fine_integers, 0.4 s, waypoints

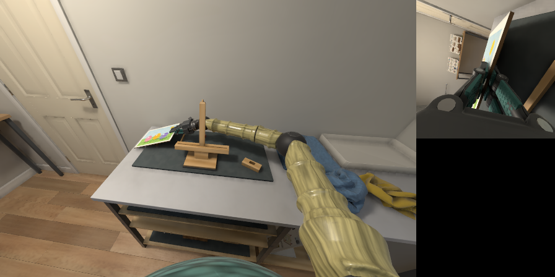R 948 80 885, 28 90 -34, -10 -33 -94, 5. Base. Camera 136 -16 1409, 79 -14 -60, -17 -98 0
94786,8040,88549,-19034,2954,-2064,488,0,0,0

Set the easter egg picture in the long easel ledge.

95958,4589,102701,-19078,2850,-3093,0,5,2,1
